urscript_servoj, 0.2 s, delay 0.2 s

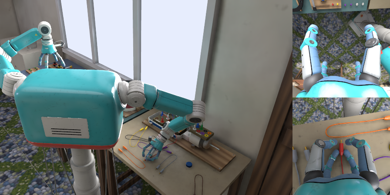R joints 12 72 -68 100 111 -55 10, 138 -335 18, -41 58 -70, 87 2 -49, 26, tips 0 -22 123, 22 0 123, 0 18 121, -17 0 121. L joints 78 62 -41 108 -77 115 -24, 406 260 474, 1 0 -100, 0 -100 0, 126, tips 0 73 123, 73 0 123, 0 -73 123, -73 0 123. Torso joints 570. Base. Camera -930 -368 1046, 86 4 -50, 5 -100 2
servoj([0.2084, 1.2519, -1.1838, 1.7368, 1.9343, -0.9525, 0.1786]) # right
rq_move(201) # right
set_thumb([0.000, -0.022, 0.123]) # right
set_index([0.022, 0.000, 0.123]) # right
set_middle([0.000, 0.018, 0.121]) # right
set_ring([-0.017, 0.000, 0.121]) # right
servoj([1.3673, 1.0860, -0.7220, 1.8871, -1.3380, 2.0086, -0.4190]) # left
rq_move(0) # left
set_thumb([0.000, 0.073, 0.123]) # left
set_index([0.073, 0.000, 0.123]) # left
set_middle([0.000, -0.073, 0.123]) # left
set_ring([-0.073, 0.000, 0.123]) # left
set_torso([0.570])
set_base([0.000, 0.000, 0.0000])

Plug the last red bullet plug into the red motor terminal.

servoj([0.2051, 1.2411, -1.1877, 1.7222, 1.9299, -0.9497, 0.1723]) # right
rq_move(210) # right
set_thumb([0.000, -0.013, 0.123]) # right
set_index([0.013, 0.000, 0.123]) # right
set_middle([0.000, 0.022, 0.123]) # right
set_ring([-0.022, 0.000, 0.123]) # right
servoj([1.3704, 1.0831, -0.7232, 1.8849, -1.3378, 2.0103, -0.4173]) # left
